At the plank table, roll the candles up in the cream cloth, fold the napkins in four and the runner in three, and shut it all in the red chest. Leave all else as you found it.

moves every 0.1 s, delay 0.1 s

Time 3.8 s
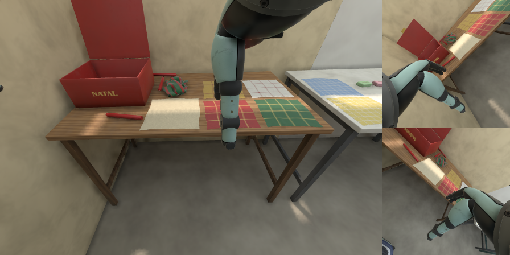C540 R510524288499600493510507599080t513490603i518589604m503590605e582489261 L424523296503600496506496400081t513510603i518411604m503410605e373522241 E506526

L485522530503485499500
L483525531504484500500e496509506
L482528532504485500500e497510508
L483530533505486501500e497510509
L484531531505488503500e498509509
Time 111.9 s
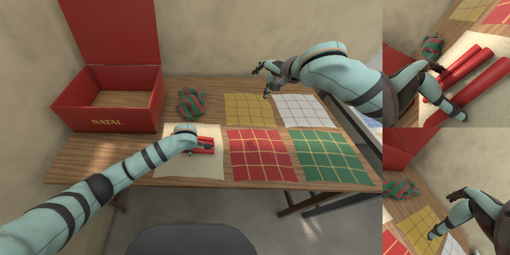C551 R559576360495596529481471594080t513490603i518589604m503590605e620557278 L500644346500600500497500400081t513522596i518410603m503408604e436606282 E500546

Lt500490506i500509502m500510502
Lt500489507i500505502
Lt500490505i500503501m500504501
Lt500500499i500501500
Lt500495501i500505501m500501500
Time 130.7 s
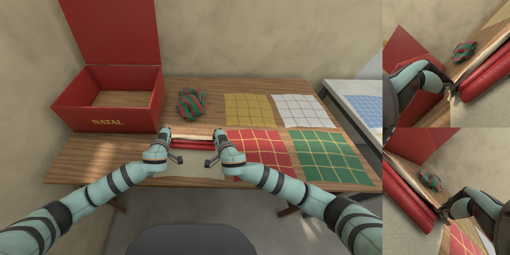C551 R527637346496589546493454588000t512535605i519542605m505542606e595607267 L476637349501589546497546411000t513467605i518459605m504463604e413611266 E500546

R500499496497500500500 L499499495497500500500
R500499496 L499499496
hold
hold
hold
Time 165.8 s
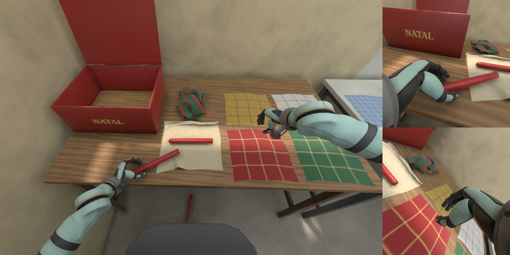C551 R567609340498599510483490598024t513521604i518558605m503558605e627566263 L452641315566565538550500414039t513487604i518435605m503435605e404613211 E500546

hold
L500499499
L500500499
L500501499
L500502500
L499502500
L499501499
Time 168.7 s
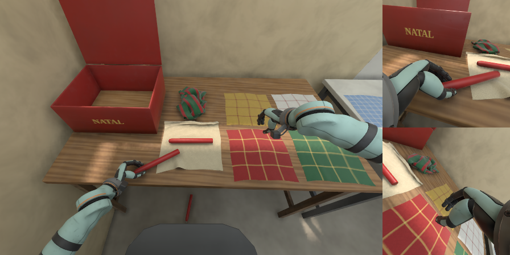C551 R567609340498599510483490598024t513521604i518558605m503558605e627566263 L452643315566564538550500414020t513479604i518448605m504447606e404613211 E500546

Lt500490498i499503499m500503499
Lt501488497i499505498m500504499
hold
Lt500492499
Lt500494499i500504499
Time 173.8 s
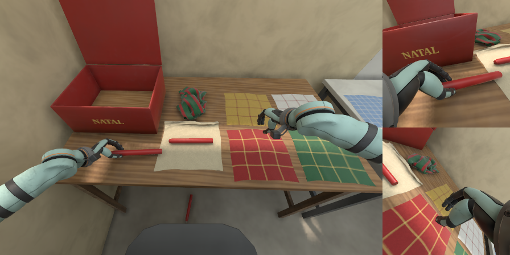C551 R567609340498599510483490598024t513521604i518558605m503558605e627566263 L430632329554583512522500402017t512477604i517448605m503447606e373584238 E500546

L489492507499504506500
L491493505499503504500
L494495503
hold
L500498500500500501500
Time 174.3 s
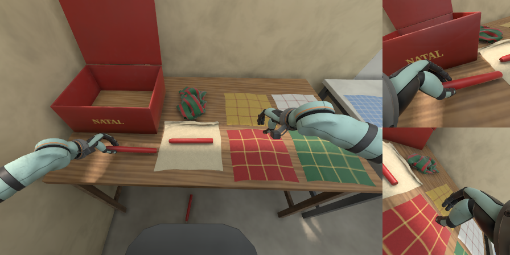C551 R567609340498599510483490598024t513521604i518558605m503558605e628566262 L425630332549587508517499402017t512477604i517448605m503447606e371578242 E500546

L500498499
hold
L500498499
L501495499500501501500
L502490498500501503500
L503487498500502504500t502490498i500506498
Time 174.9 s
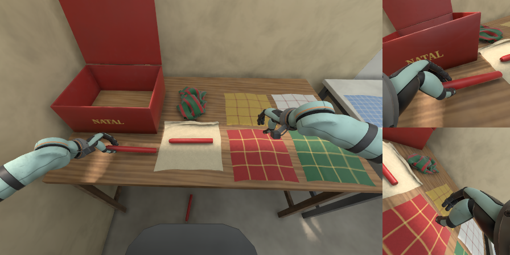C551 R567609340498599510483490598024t513521604i518558605m503558605e628566263 L425629332547588508517500401017t512477604i517448605m503447606e371577242 E500546

L504485499500502505500
L504484500499502505500
L505484500499502505500
L506484500499502505500
L506485500499503506500
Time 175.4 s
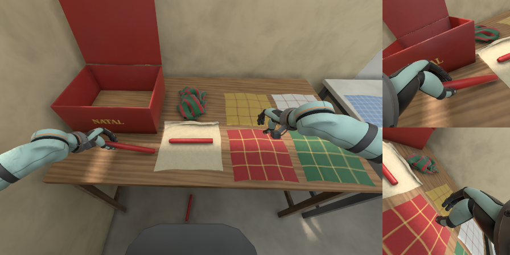C551 R567609340498599510483490598024t513521604i518558605m503558605e628566263 L428621332539592505513500401017t513477604i518448605m503447605e370572247 E500546

L508486500500503505500
L508486501500502505500t501488497
L509486501499502505500t501486496i499507497m501505498
L510487500499502505500t501485496i499508497m501506498
L511487500500502505500
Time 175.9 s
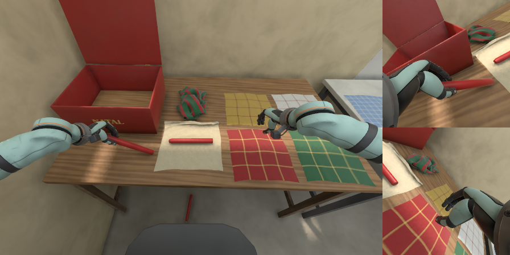C551 R567609340498599510483490598024t513521604i518558605m503558605e628566263 L432615332529596502509500400016t513477604i517449605m503447605e371570253 E500546

L511488500500502506500
L512489500500502505500
L513490499500503505500
L513491499499503505500
L513492499499502505500
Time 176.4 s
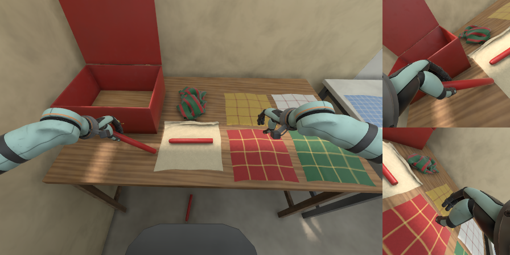C551 R567609340498599510483490598024t513521604i518558605m503558605e627566262 L438609332519598501504500400016t513477604i517449605m504447605e373570261 E500546

L514492499500502505500
L515493498500502506500
L515495498500502506500
L515496498500502506500
L515496497500503506500
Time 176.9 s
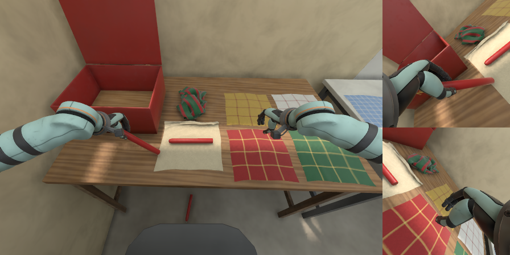C551 R567609340498599510483490598024t513521604i518558605m503558605e627566262 L445607332508600500500500400016t513477604i517449605m504447605e379571271 E500546

L514497497500503505500
L511498497500501503500
L507498497500501502500
L504498498
L501499499
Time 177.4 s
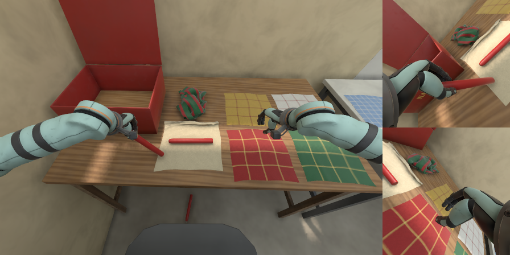C551 R567609340498599510483490598024t513521604i518558605m503558605e627566262 L451606331501600500497500400016t513477604i517449605m504447605e382572276 E500546

hold
hold
L499494497500501502500
L499489495501503504500
L499486493501505506500
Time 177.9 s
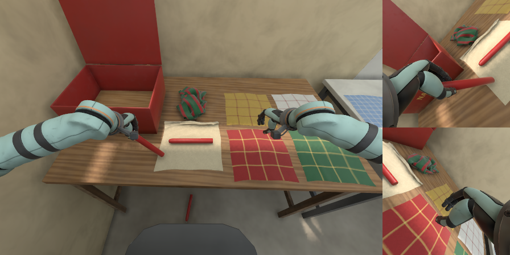C551 R567609340498599510483490598024t513521604i518558605m503558605e627566262 L451605330499600500496500400016t513477604i517449605m504447605e382571277 E500546

L500484492500505506500
L500486494500504505500
L499490496500503503500
hold
hold
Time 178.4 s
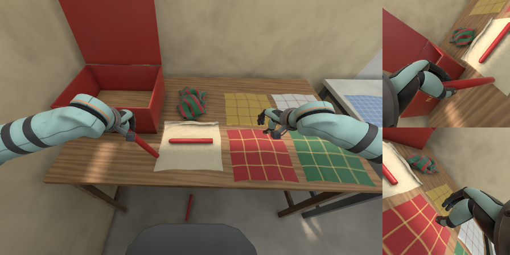C551 R567609340498599510483490598024t513521604i518558605m503558605e627566262 L450599328490599501488500401016t513477604i517449605m504447605e382566279 E500546

hold
B498499500
B492494500
B484488499
L503496495 B476483499
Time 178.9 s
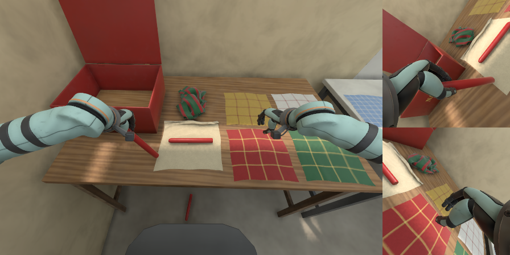C552 R568609339499600510483490598024t513521604i518558605m503558605e630566259 L451600327491600501488500401016t513477604i517449605m504447605e384566276 E500546

Lt500485495i500507498m500505498 B469477499
B462472499
B456468498
B452465498
B449463498
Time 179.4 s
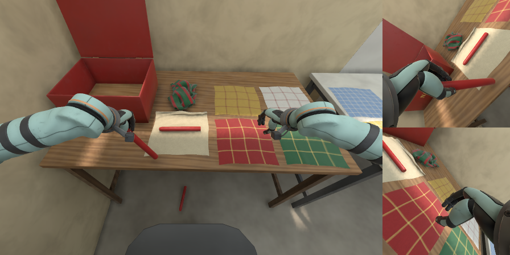C551 R567609339499599510483490598024t513521604i518558605m503558605e630566259 L451599327490600501488500401016t512476604i518448605m503447606e384566275 E500546

B448462498
B447461498
B448462498
B451464498
B454467498
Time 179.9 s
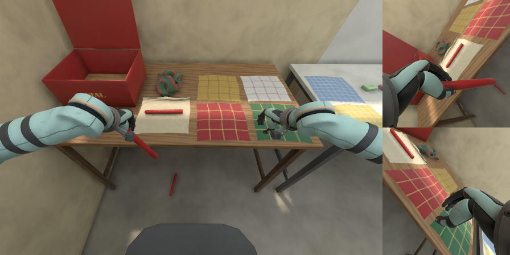C551 R567609340498599510483490598024t513521604i518558605m503558605e629566260 L450599328490599501488500401016t512476604i518448605m503447606e384566277 E500546

B459470499
B466475499
B472480499
L497500501500500500500 B480485499
B488491499
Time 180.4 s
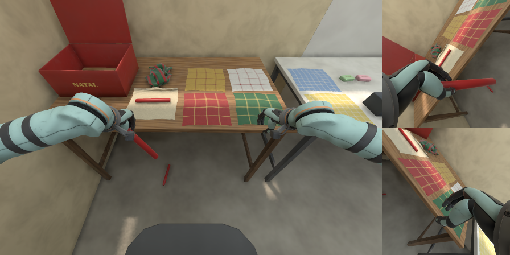C551 R567609340498599510483490598024t513521604i518558605m503558605e627567263 L450599329490599501488500401016t512476604i518448605m503447606e382566279 E500546

L498500502
hold
hold
hold
hold
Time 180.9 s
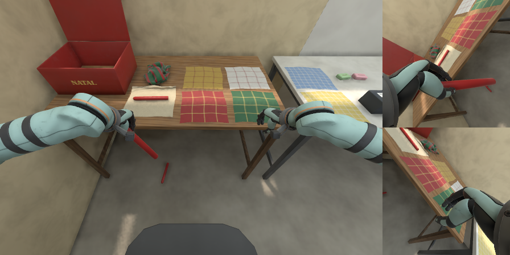C551 R567609340498600510483490598024t513521604i518558605m503558605e628566262 L451600328490599501488500401016t512476604i518448605m503447606e383566278 E500546

hold
hold
hold
hold
hold
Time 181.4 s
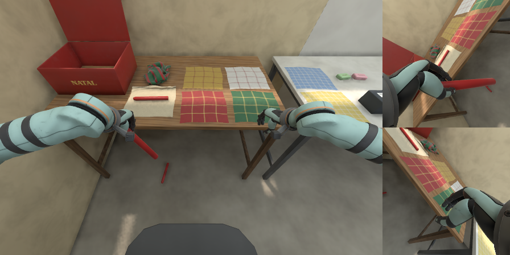C551 R567609340498599510483490598024t513521604i518558605m503558605e627566262 L450599328490599501488500401016t512476604i518448605m503447606e382566279 E500546

R501509496499498500500 L498508499501501502500
R502520494498496499500 L496519500501503505500
R502528493497494498500 L494527501502504507500
R503534492496493498500 L493533502502505507500
R503536492495493499500 L493534502502505508500
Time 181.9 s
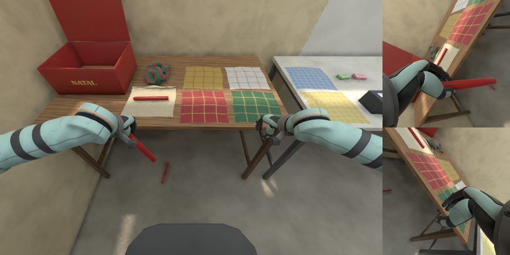C551 R568620338500600506476494597024t513521604i518558605m503558605e627571260 L448609329482598504483501401016t512476604i518448605m503447606e383573276 E500546

R503536492495493499500 L492534502502505508500
R502535492496493499500 L493535502502505508500
R502535491496493498500 L493535502503505508500
R503535491496493498500 L493534501503505507500
R502535490496493499500 L493534501502505507500
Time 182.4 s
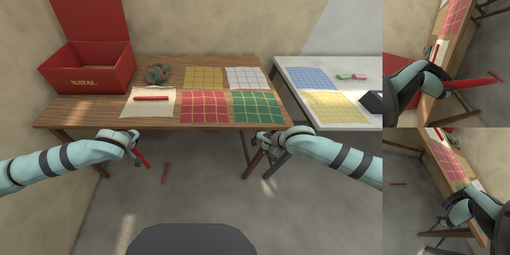C551 R570641333502600497462504593024t513521604i518558605m503558605e625578259 L444630331468594510474501404016t512476604i518448605m503447606e384583271 E500546

R501535489496493499500 L493535500502505508500
R501535488496492498500 L494535499503506508500
R500535487497491498500 L494535498502506507500e505510497
R500534486498491498500 L494534497502505506500e505509498
R499533485499490499500 L495534495502506504500e504509496
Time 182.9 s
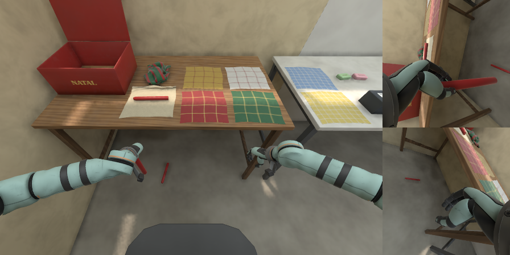C551 R570662327506599490448511585024t513521604i518558605m503558605e621585259 L440650331456588517464500407016t512476604i518448605m503446606e387589269 E500546

R499533484499490499500 L496534493500507501500
R498533482499490498500 L496534492500507500500t502486496i500509497m500507498
R498532482499491498500 L496534491500507499500
R498532482499491499500 L497534489500507499500
R497532482498490499500 L498533489500507500500e506509496
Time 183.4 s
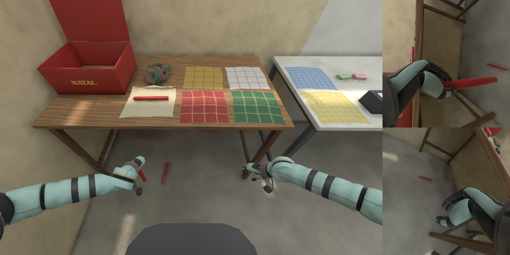C551 R570681318510599490434515573024t513521604i518558605m503558605e617592259 L438670328457587523452500412016t513476604i518448605m503447606e389595265 E500546

R498532483498490498500 L497534489500507500500e507510497
R499533483499491498500 L498534489500507499500e508512495
R498533482499490499500 L498533489500507499500e510513495
R497530483499490499500 L498532489500507500500e511513495
R498523487499493499500 L498525491500505500500e510511496
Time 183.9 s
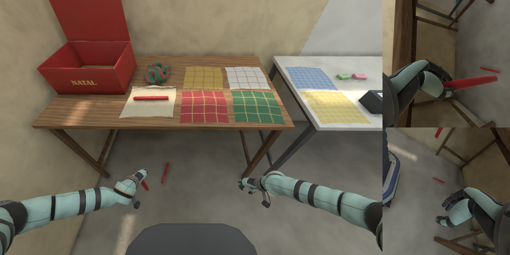C551 R569700308515598489421518559024t513521604i518558605m503558605e609599262 L437690322460587529441500420016t513476604i518448605m503447606e394601262 E500546

R499516490499495499500 L498516494500503500500e507508497
R499508495 L500507496e504504499
R500501498
hold
hold
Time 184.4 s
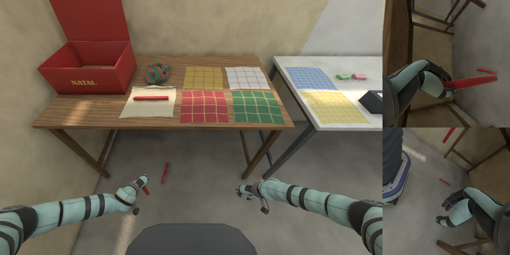C551 R568707305516598489418520554024t513521604i518558605m503558605e606601263 L436697320461587531437500422016t513476604i518448605m503447606e396603261 E500546

hold
hold
hold
L500498500
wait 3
R500501499 L500501499e500505496
R500506499e500508499 L500506498t500486496i499508497m501507497e500513490
R499511498e501514499 L500510499e500519488
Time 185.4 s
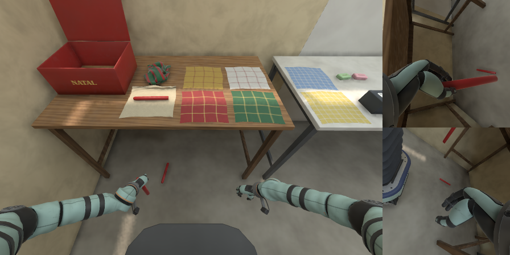C552 R568707304516598489418520554024t513521604i518558605m503558605e606602262 L436697320461587530437499422016t513476604i518448605m503447606e396605259 E500546

R500514498e502518499 L500514499e499523489
R500518499e503521500 L500518499e499526490
R500521500500500500500e502524502 L500521499e501529490
R500525499e500525503 L500525499e503530490
R500523499500500500500e501524503 L500523499500500500500e503528492
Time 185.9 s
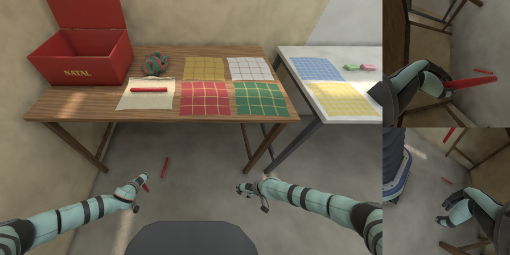C554 R568707299516598488418520554024t513521604i518558605m503558605e607603257 L436697315461587530437499422016t513477604i518449605m503447606e397609248 E500546

R500519499e503522502 L500519499e500526494
R500518499e504521502 L500518498e499524495
R500517499500500500500e504521502 L500517499e498523496
R500518499e504521502 L500518499e499524496
R500518499e504522502 L500518499500500500500e499524496
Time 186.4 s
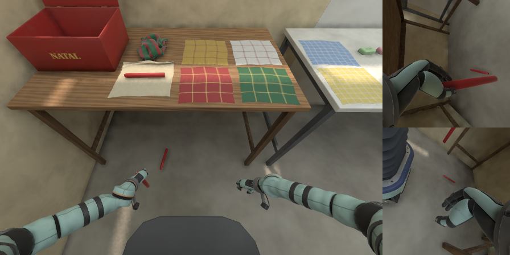C557 R568705291517598488418520554024t513521604i518558605m503558605e609601251 L436695307462587530438499422016t513477604i518449605m503447606e396609239 E500546

R500519499500500500500e504522502 L500519499e500524496
R499518499e504522502 L500519499e499524497
R500517499e505522501 L500517499e498524497
R500519499e505523501 L500518500e499525496
R500519499e505523501 L500519500e499525497
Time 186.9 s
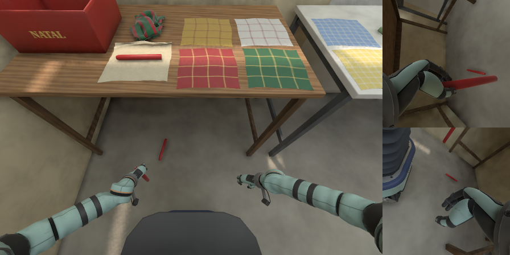C561 R568702283517598488418521553024t513521604i518558605m503558605e612599243 L436692299462588529437499422016t513477604i518449605m503447606e396608228 E500546

R500519499e505523502 L500519499e499525497
R500520500500500500500e504524502 L500519499e500525496
R499519499e505524501 L500519499e500525496
R500517499e506523501 L500518500e499525497
R500518500e505523501 L500518500e499525497
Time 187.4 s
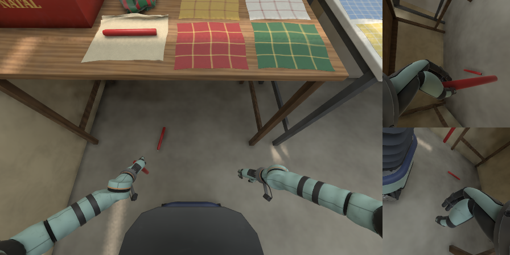C566 R568697274517598487418521553024t513521604i518558605m503558605e615595234 L436687290462588529437499422016t513477604i518449605m503447606e395606217 E500546

R500520500e504524502 L500519500e501526496
R500518499e505523501 L500518500e501525496
R500517500e505523501 L500517499e500524496
R500518501e505523502 L500518500e501525495
R500518500e505523502 L500517500e502526495
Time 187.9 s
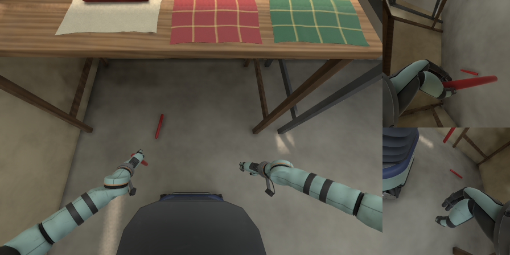C571 R568690264517598487418521553024t513521604i518558605m503558605e618591225 L436680280462588529437499422016t513477604i518449605m503447606e395602205 E500546

R500517500e505523501 L500517500e502525494
R500515501501500500500e506521501 L500515501e502524494
R500511501e507519501 L500511501501500500500e501523494
R500507501501500500500e506514501 L500506501e503517493
R499503501e502507502 L500502501502500500500e506510493
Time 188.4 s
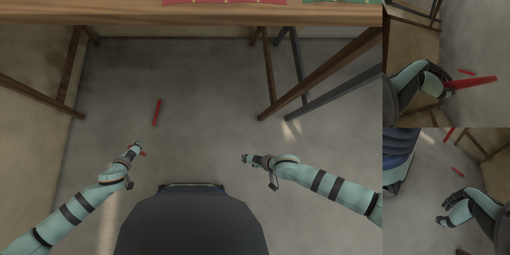C576 R568680255517598488418521554024t513521604i518558605m503558605e621582215 L436670270462588530437499422016t513477604i518449605m503447606e395595191 E500546

R500499501501500500500 L500499500e506504496
Le504502499
L500500499
hold
hold
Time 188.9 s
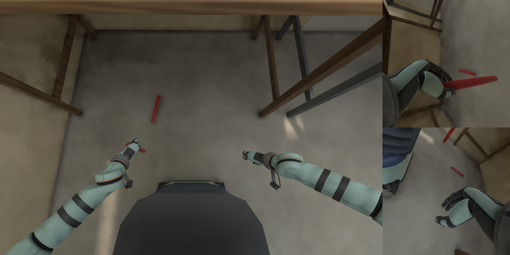C577 R568679255517598489418520554024t513521604i518558605m503558605e621581214 L436669271462587531437500422016t513477604i518449605m503447606e397594189 E500546

R500498499 L500498500
R500493500e499494502 L500493501e505497497
R500486501501500500500e498487503 L500486501501500500500e510492493
R499481501e496480502 L500481500e511485493
R499477500e495477502 L500477500e510481495
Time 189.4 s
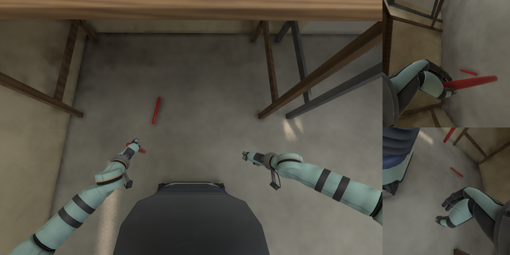C575 R568680258517598490418519554024t513521604i518558605m503558605e621581217 L436670274462587532437501422016t513477604i518449605m503447606e400596189 E500546

R500473500500500500500e497473502 L500473500500500500500e508479495
R500474500e498473502 L500474499e506479496
R500477500e496475502 L500477500500500500500e505479498
R500479499500500500500e495476502 L500479500e506479499
R499479498e495476502 L500479499e505479499
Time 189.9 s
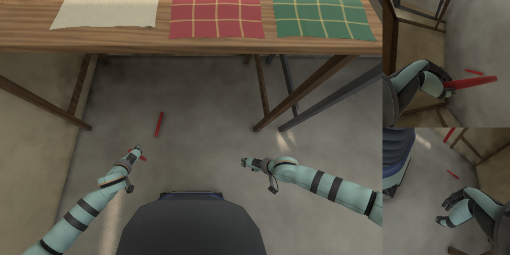C569 R568686269517598491418519554024t513521604i518558605m503558605e619585228 L436675285462586533437502422016t513477604i518449605m503447606e404603197 E500546

R499478499e495476503 L500479498e505479499
R500480499e494477503 L500481499e505480499
R500480499e494477503 L500480499e505480500
R499479499e494477503 L500479499e504479500
R500480499e494477503 L500480499e505479500
